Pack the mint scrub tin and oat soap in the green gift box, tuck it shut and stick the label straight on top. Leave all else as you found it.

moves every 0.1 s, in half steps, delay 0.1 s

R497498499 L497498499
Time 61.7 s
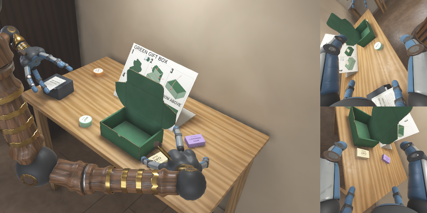C536 R527694436495557582600500506196t500390679i609500679m500609679r391500679e428658390 L388690554573555460452501412196t500610679i610500679m500390679r390500679e305656482

B500496498
B499485493
B497471486
B496459480
B495452476
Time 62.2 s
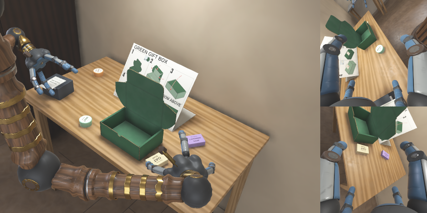C536 R534693426498557582600500503196t500390679i609500679m500609679r391500679e432658385 L398690548572555458449501414196t500610679i610500679m500390679r390500679e312656479

B495449475
B495453477
B496461481
B497473486
B499486492
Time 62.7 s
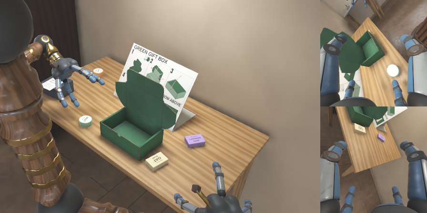C536 R556694393504556583600501494196t500390679i609500679m500609679r391500679e450658362 L431690526568556452442501418196t500610679i610500679m500390679r390500679e338656466

hold
hold
hold
L502498495
hold
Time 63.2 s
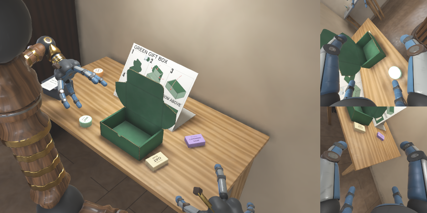C536 R556693392505557582600500494196t500390679i609500679m500609679r391500679e452658359 L432690526568555452442501419196t500610679i610500679m500390679r390500679e342656465

hold
hold
hold
hold
R490500512495498498500t500504500i496500500m500496500r504500500 L496500500501496504500t500496500i496500500m500504500r504500500
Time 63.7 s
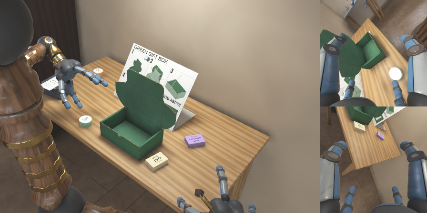C536 R557694391505557582600500494196t500390679i609500679m500609679r391500679e452658358 L433690525568555452442501419196t500610679i610500679m500390679r390500679e342656464

R483502528490494495500t500509500i491500500m500491500r509500500 L497502499504492509500t500490500i490500500m500510500r510500500
R471504549485488493500t500511500i489500500m500488500r512500500 L497506497508488516500t500488500i488500500m500512500r512500500
R461508568477484489500t500510500i489500500m500489500r511500500 L495510498510484522500t500490500i489500500m500511500r511500500
R455510579472482487500t500507500i489500500m500489500r511500500 L495512498512480526500t500493500i489500500m500511500r511500500
R451508585472482487500t500505500i489500500m500489500r511500500 L496512500512480527500t500495500i489500500m500511500r511500500
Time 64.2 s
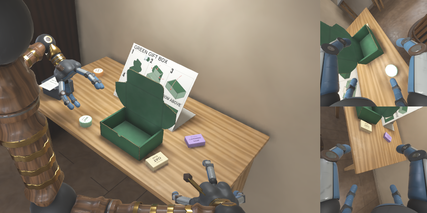C536 R550696403502568573600493504173t500404679i596500679m500596679r404500679e447659361 L432693526564567463451498413172t500596679i596500679m500404679r404500679e344657459

R451508585472482487500t500505500i489500500m500489500r511500500 L495512498513480529500t500495500i489500500m500511500r511500500
R451510585472482487500t500506500i489500500m500489500r511500500 L495512498513478529500t500494500i489500500m500511500r511500500
R453510584472482487500t500508500i489500500m500489500r511500500 L497512497514478527500t500493500i489500500m500511500r511500500
R453512584470480488500t500508500i496500500m500496500r504500500 L497512497514478527500t500492500i495500500m500505500r504500500
R453512584470480488500t500509500i496500500m500496500r504500500 L497512497513478529500t500491500i496500500m500504500r504500500
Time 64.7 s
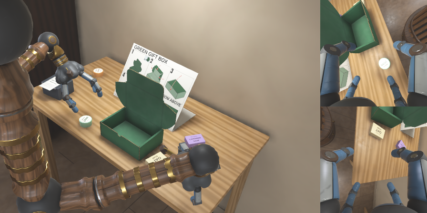C536 R537700426500586551596485525146t500414679i579500679m500579679r421500679e438659365 L431697526549586483470499405146t500586679i579500679m500421679r421500679e347658449

R451510587472482487500t500509500 L499514496513480529500t500491500
R451510587472482487500t500505500i487500499m500487499r513500499 L497514497513480529500t500495500i486500499m500514499r514500499
R451510585472480487500t500498500i499500500m500499500r501500500 L497512497513480529500t500502500i499500500m500501500r501500500
R451510585472480487500t500501500i501500500 L497512499513478529500t500499500
R451510585472482487500m500505500r495500500 L499514498512478527500
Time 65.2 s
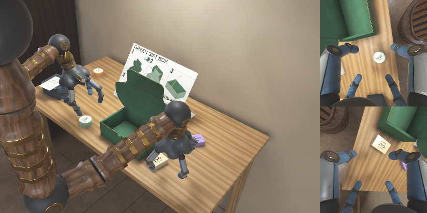C536 R525703447503596528588484544130t500422679i571500679m500571679r429500679e440659368 L430701526528596500488504401129t500578679i570500679m500430679r429500679e349659445

R452512582472482487500 L499514496512480527500
R455512574474482488500 L497514497514480527500
R466508558482486492500 L497512499514482525500
R475504537488492496500 L497510499510484522500
R487500518495496498500 L499506496506490515500
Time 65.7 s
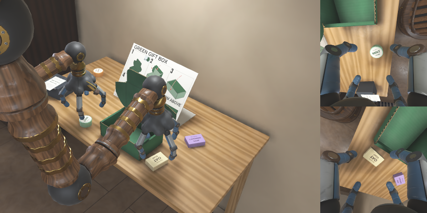C536 R513707468512599503578488562133t500423679i576500679m500576679r424500679e453657376 L428706527499599516506516401133t500577679i576500679m500424679r424500679e350658450

R495498504 L499502496503494507500
hold
hold
L497500499500500500500
L498500501
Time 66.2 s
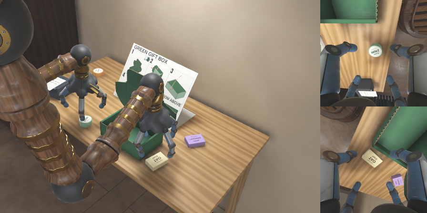C536 R512707469513599502577489563133t500423679i576500679m500576679r424500679e454657378 L428706527493598517510518402133t500577679i576500679m500424679r424500679e351658453

hold
hold
L499498496
R499496496
L499498496
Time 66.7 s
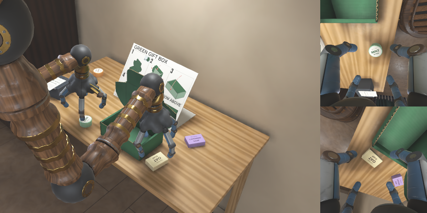C536 R512707470513599502577489563133t500423679i576500679m500576679r424500679e454657378 L428706527492598517510518402133t500577679i576500679m500424679r424500679e351658454

hold
hold
L499510498t500498500i497500500m500503500r503500500
L499526498t500492500i492500500m500508500r508500500
L497546497t500488500i488500500m500512500r512500500
L497560497t500489500i488500500m500512500r512500500
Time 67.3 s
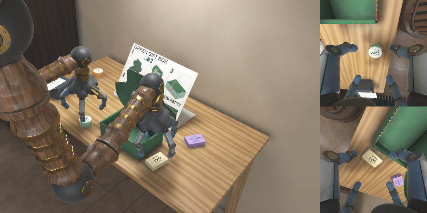C536 R512707469513599502577489563133t500423679i576500679m500576679r424500679e454657378 L428708527492598517510518402131t500576679i575500679m500425679r425500679e351658453

L497562497t500488500i488500500m500512500r512500500
L499556496t500488500i488500500m500512500r512500500
L499544498502502499500t500494499i492500499m500508499r508500499
L497532499t500498500i498500500m500502500r502500500
L497518499t500495500i496500500m500504500r504500500
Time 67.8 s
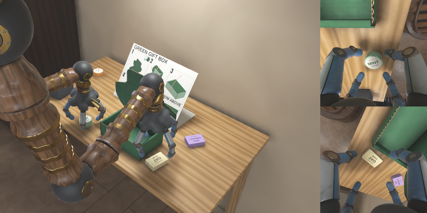C536 R512707469513599502577489563133t500423679i576500679m500576679r424500679e454657378 L428725526492598518509518402092t500556679i556500679m500444679r444500679e351658450

Lt500489500i491500500m500509500r509500500
L499500498t500488500i488500500m500512500r512500500
Lt500488500i488500500m500512500r512500500
Lt500488500i488500500m500512500r512500500
Lt500489500i488500500m500512500r512500500
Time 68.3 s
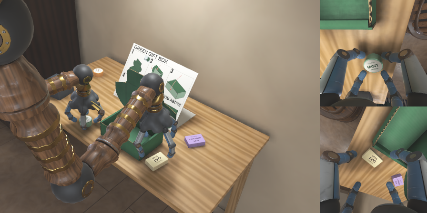C536 R512707469513599502577489563133t500423679i576500679m500576679r424500679e454657378 L428728526492598518509519402072t500545679i546500679m500454679r453500679e351658449

Lt500495500i495500500m500505500r505500500
Lt500501500i500500499m500500499r505500500
L497500499t500493497i491500496m500510496r508500497
Lt500485494i480500492m500521492r518500492
Lt500478490i470500486m500530486r527500486
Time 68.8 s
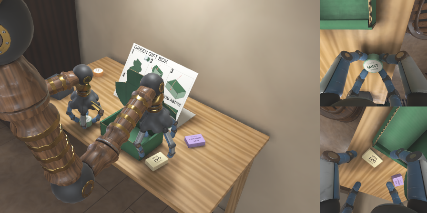C536 R512707469513599502577489563133t500423679i576500679m500576679r424500679e454657378 L428728526492598518509519402055t500536679i538500679m500462679r464500679e351658449

Lt500478489i470500485m500531485r528500485
hold
hold
Lt500479490
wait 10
R510498488501500502500t500505500i495500500m500494500r506500500 L499488498
R525496476500500504500t500511500i489500500m500489500r511500500 L499474498
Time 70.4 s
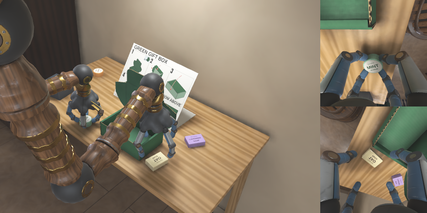C536 R512707469513599502577489563133t500423679i576500679m500576679r424500679e454657378 L428728526492598518509519402053t500535679i537500678m500463679r465500678e351658449

R539494466501500508500t500511500i488500500m500488500r512500500e523496493 L503454497
R545492462502500510500t500511500i488500500m500488500r512500500 L511438494
R535494468t500505499i493500499m500493499r507500499 L528430489e502494551
R517496483t500516496i477500495m500477495r523500495 L546430485
R506498493t500502500i498500500m500498500r502500500 L560432478
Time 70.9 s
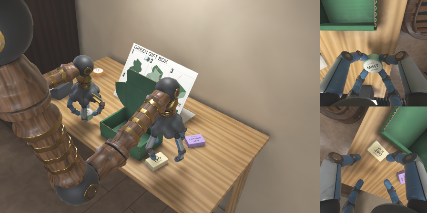C536 R521706462507600503578493563106t500437679i563500679m500562679r437500679e458656376 L430717525493598518509519402053t500535679i537500678m500463679r465500678e351658453

R502498499500500500500t500511498i485500497m500485497r515500497 L573436468498500501500
Rt500495501i509500502m500509502r491500502 L582446463
Rt500496501 L589460458
L595478456
R497498497m500505501r495500501 L594492460i470501486m501530485e568464556
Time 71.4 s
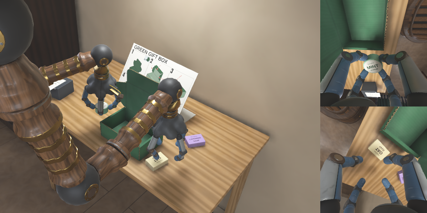C536 R522706461506600503577493563088t500445678i552500677m500552677r448500677e458656376 L449700518492598518509519402053t500535679i537500678m500463679r465500678e360652473

L585502470e564466544
L568508481e556472530
L541508489e534482517
L518502496
L504500499
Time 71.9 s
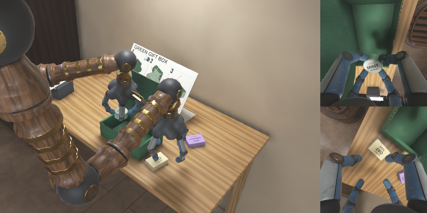C536 R522706461506600503577493563100t500441679i559500679m500560679r440500679e458656376 L472700510491598518509519402053t500535679i537500679m500463679r465500678e376644483

hold
hold
L498498501
hold
hold
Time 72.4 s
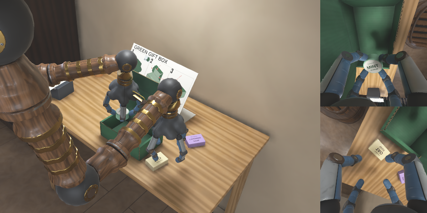C536 R522706461506600503577493563100t500441679i559500679m500560679r440500679e458656376 L473700510492598518509518402053t500535679i537500679m500463679r465500678e376644483

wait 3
L498508501
L499522503
L501540504
L503554503
L501562504
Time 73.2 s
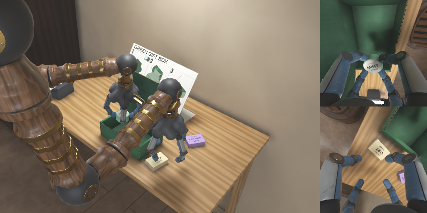C536 R522706461506600503577493563100t500441679i559500679m500560679r440500679e458656376 L474704510492598518509518402053t500535679i537500679m500463679r465500678e376644483

L502560506
L501552504
L501544502
L498536501
L498528501t500484493i477500490m501523491r521501491
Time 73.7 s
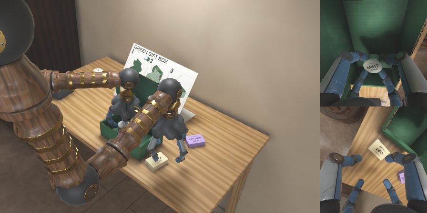C536 R522706461506600503577493563100t500441679i559500679m500560679r440500679e458656376 L475722511492598517509518402053t500535679i537500679m500463679r465500678e378644481

L500518500t500494498i492500497m500508497r507500497
L498508501t500501500i501500500m500499500r499500500
Lt500501500i501500500r499500500
L497498499t500502500i501500500m500499500r499500500
Lt500502499i502500499m500498499r498500499
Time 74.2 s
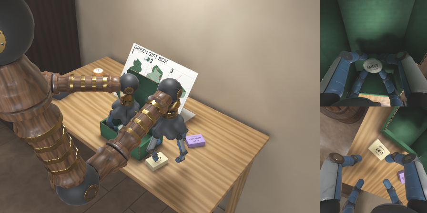C536 R522706461506600503577493563100t500441679i559500679m500560679r440500679e458656376 L475726512492598518509518402057t500537679i539500679m500461679r463500679e379645480

Lt500506499i505500499m500495499r495500499
Lt500511500i511500500m500489500r488500500
Lt500512500i511500500m500488500r487500500
Lm500493500r490500501
Lt500504500
